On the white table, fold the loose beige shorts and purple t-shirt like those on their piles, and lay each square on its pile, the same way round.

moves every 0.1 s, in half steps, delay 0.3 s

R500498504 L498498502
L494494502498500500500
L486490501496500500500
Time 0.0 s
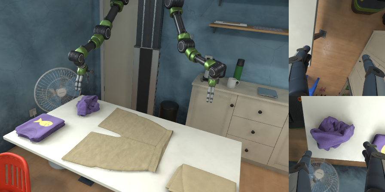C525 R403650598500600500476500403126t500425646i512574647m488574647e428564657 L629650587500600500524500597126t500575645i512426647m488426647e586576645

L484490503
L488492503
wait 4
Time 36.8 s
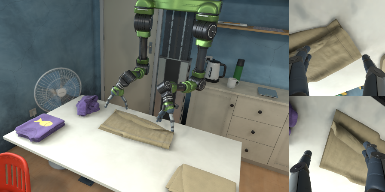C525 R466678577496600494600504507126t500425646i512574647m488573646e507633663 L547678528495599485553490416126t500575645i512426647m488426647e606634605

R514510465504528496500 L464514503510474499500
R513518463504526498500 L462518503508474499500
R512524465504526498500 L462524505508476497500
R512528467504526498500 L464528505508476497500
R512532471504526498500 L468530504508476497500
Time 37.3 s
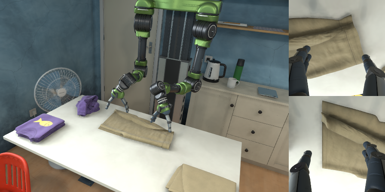C525 R468680570498600497599501486126t500425646i512574647m488573646e504634652 L540680528497600493570497429126t500575645i512426647m488426647e596634597

R510534477504526498500 L474532504508476497500
R509534485502524498500 L482532503506478500500
R509532491502522498500 L488530503506482500500
R508528497500516498500 L494528504504486500500
R506526502500510500500 L498524506502490500500
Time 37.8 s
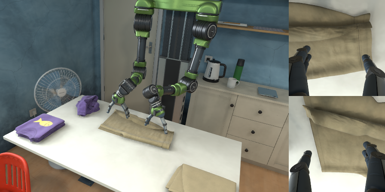C525 R470686563499600500595500468126t500425646i512574647m488573646e502634642 L533686529500600498581499442126t500575645i512426647m488426647e588632591

R504522504500506500500 L500522506
R504520504500504500500 L500520506500496500500
R504516504 L500516506
R504512504500502500500 L502510506500498500500
R502506504 L502506504
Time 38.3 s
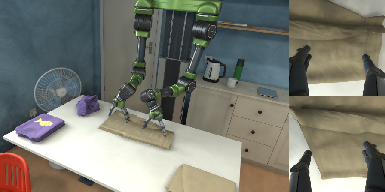C525 R471692563500600500591500459126t500425646i512574647m488573646e502634640 L532692529500600500586500449126t500575645i512426647m488426647e586632590

hold
hold
hold
hold
hold
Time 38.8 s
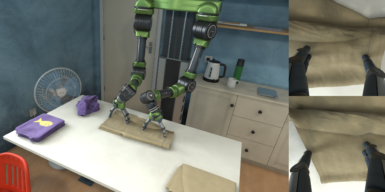C525 R472694563500600500591500458126t500425646i512574647m488573646e502634641 L532694530500600500587500450126t500575645i512426647m488426647e586632590

R502498502
L502498502
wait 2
L500498502
hold
L500498502
R502498502
R502498504 L502500506
R505500508 L505500508
R507500512 L507500514
R511502517 L509500517500502500500
R514500521 L512500523500504502500
R516500527 L514500527498506502500
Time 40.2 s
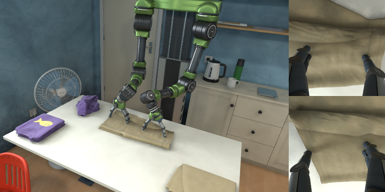C525 R472694564500600500591500458126t500425646i512574647m488573646e502634642 L533694531500600500587500450126t500575645i512426647m488426647e587632591

R516500533 L516500531498506502500
R519500541 L517500537500508500500
R519500545 L519500539500510500500
R521498547 L519500543500512500500
R521498547 L521500543500512500500
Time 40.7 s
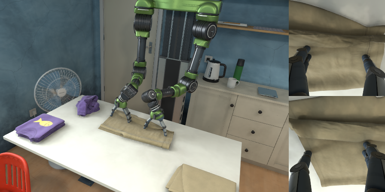C525 R475694568500600500591500458126t500425646i512574647m488573646e503634647 L535694535499600500585500447126t500575645i512426647m488426647e592633595

R521498547 L519498543500512500500
R522500549 L519500543500512500500
R521500547 L519500541500512500500
R522500549 L521500541500512500500
R519500547 L521500541500512500500
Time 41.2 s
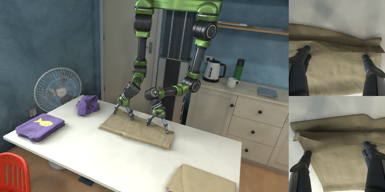C525 R479694577500600500591500458126t500425646i512574647m488573646e504634657 L539694544500600500580500441126t500575645i512426647m488426647e599634600

R519500547 L521498539500512500500
R517500545 L521498539500512500500
R517500543 L521498535500512500500
R517498539 L521500535500512500500
R515498537 L520500531500512500500
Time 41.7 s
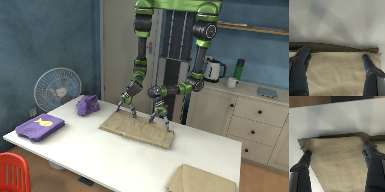C525 R483694587500600500591500458126t500425646i512574647m488573646e505633666 L543694552500600500575500434126t500575645i512426647m488426647e606634604

R514498533498500500500 L520498529500510500500
R512492533 L520492527496510502500
R512486529496500502500 L520484525492510503500
R510474525494500502500 L520476521490508505500
R508468522494500502500 L517470517490506505500
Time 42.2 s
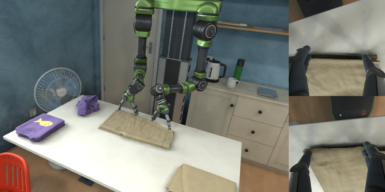C525 R486694594500600500591500458126t500425646i512574647m488573646e504631673 L547694558500600500570500428126t500575645i512426647m488426647e613634607

R505466518494500502500 L517468513490506505500
R505468514 L513468509492504505500
R503474510 L511474507494504502500
R502480506498500500500 L508480505494502502500
hold
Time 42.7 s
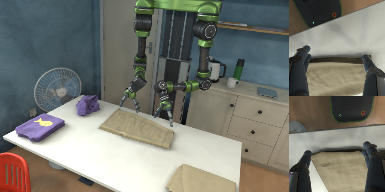C525 R487689599499600496591500458126t500425646i512574647m488573646e503629680 L550689561497600493566497425126t500575645i512426647m488426647e621632610

hold
L500498500500500500500
hold
hold
hold
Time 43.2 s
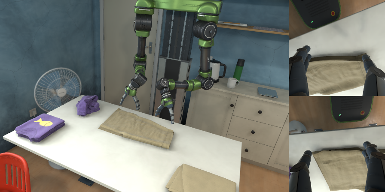C525 R488686600498600495591499458126t500425646i512574647m488573646e503629681 L551686562495599490565496424126t500575645i512426647m488426647e624632610

B500496500
B501484501
B501468501
B502456502
R488502507 L488498507 B502453501
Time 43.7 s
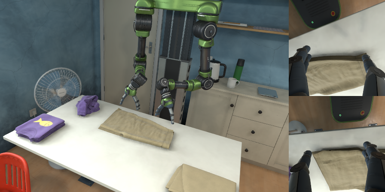C525 R487686600498600495591500458126t500425646i512574647m488573646e501629682 L551686562495599491565496424126t500575645i512426647m488426647e621632611

B502460501
B501475501
hold
hold
hold
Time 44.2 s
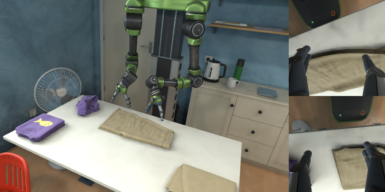C525 R468686608499600495591499458126t500425646i512574647m488573646e484629689 L532685570496599490565495424126t500575645i512426647m488426647e605632618

hold
hold
hold
hold
hold
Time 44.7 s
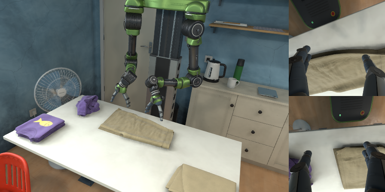C525 R469685607498600495591500459126t500425646i512574647m488573646e483629689 L533686570495599491565496424126t500575645i512426647m488426647e603632619

R504498500500500502500
hold
hold
hold
hold
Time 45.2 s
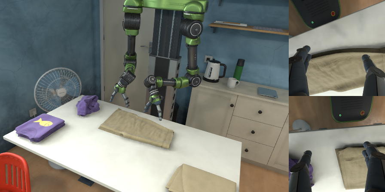C525 R467685608498600495591500458126t500425646i512574647m488573646e482629689 L531686570495599490565496424126t500575645i512426647m488426647e603632619

R502496496496502500500t500508500i500492500m500492500 L502498498t500492500i500508500m500508500
R505492488492504499500t500512500i500488500m500488500 L506496494t500487500i500512500m500512500
R508488477486506497500t500511499i500489499m500488500 L509494489t500488500i500511500m500512500
R512484467482508495500t500510499i500490499m500489500 L513492485500498500500t500488500i500511500m500511500
R515482457476510496500t500511500i500489500m500488500 L515488479t500488500i500511500m500511500
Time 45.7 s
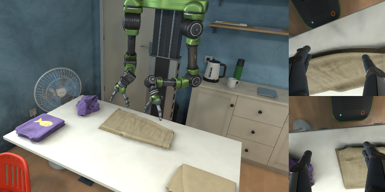C525 R467685608498600495591500458126t500427646i512572647m488572647e482629689 L531686570496599490565496424126t500573645i512428647m488428647e603632619

R518480445470514494500t500512500i500488500m500488500 L518486475498496500500t500488500i500511500m500511500
R521478432465518492500t500512500i500488500m500489500 L522484470t500489500i500511500m500511500
R526478422461522489500t500511500i500488500m500488500 L526482466498496502500t500488500i500511500m500511500
R530478414459524487500t500512500i500488500m500488500 L527480462498496502500t500488500i500511500m500511500
R532480412459526485500t500512500i500488500m500488500 L527480462t500488500i500511500m500512500
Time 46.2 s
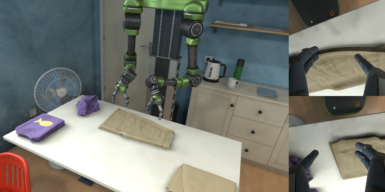C525 R470683600499598482588492454090t500445646i512553647m488552647e482629688 L534684567495599491566496425089t500553646i512447647m488447647e603632621

R532480410461526483500t500512500i500488500m500488500 L527480462498496500500t500495500i500512500m500511500
R532482410463528481500t500502500i500498500m500498500 L527480462t500495500i500505500m500505500
R534482411465530480500t500511498i500491499m500491499 L529482462498496500500t500496500i500505500m500505500
R534484413464530478500t500502500i500499500m500499500 L529482462498496500500t500493499i500504499m500504499
R536484415466532476500t500511498i500491499m500491499 L529482464496496500500t500498500i500503500m500502500
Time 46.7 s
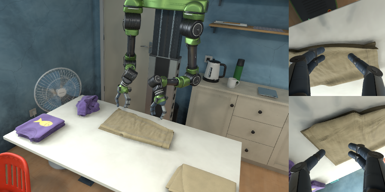C525 R476678581502588453577468444052t500465646i512534647m488533647e481631682 L539680559495599490568496427055t500537646i512465647m488465647e602631624

R534486417468532476500t500500501i500498500m500499500 L529482464496496500500i500501500
R534486419472534474500t500508499i500494499m500494499 L529482464
R534488421474534474500t500497501i500501501m500502501 L529482464498496500500
R535488423476534472500m500502500 L529482462500496500500
R535490425478534472500 L529482462500494500500
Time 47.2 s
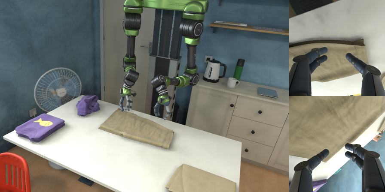C525 R483675562502574433557444439039t500472645i512528646m488527646e481633673 L545676551494599488570495429047t500532646i512468647m488468647e600632627

R533490429480534469500i500501500 L529484464502494500500
R533492433482534469500 L529484464
R534492437484536469500 L531484464502496500500
R534494439484536469500 L531484464502496500500
R534494443486536467500 L531482464502494498500
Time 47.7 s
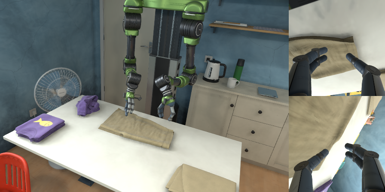C525 R489672546498563422529426439042t500470646i512529647m488529646e482634663 L551673543495599488572496431048t500532646i512468647m488468647e595632627

R532494446488536467500 L531484464502494498500
R532496450492536467500 L531484464502494498500
R535496453494536466500 L531484464
R535498457496536466500 L532484466502496500500
R535498459496536466500 L532484466502494498500
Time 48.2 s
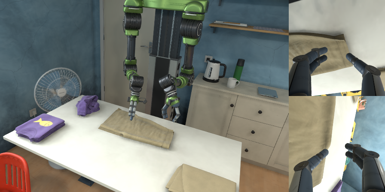C525 R496671534490556418496417444042t500470646i512529647m488529646e484634653 L557670535495599490575497433048t500532646i512468647m488468647e591633624

R535498461498538466500 L531482464502494498500
R536500465498538466500 L531484464502494498500
R538500469499536464500 L531484464
R538500473501536464500 L532484466502494500500
R540502475503534464500 L532484466
